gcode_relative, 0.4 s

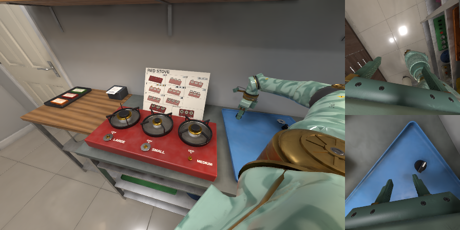R 273 -719 68, 0 0 -100, 9 -100 0, 53. L 359 355 282, 0 0 -100, 0 -100 0, 110. Base. Head -41 40. Camera 135 -54 518, 58 -50 -64, -65 -76 0

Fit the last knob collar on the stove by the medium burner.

M100 (base) -39.3 -33.3 0.1
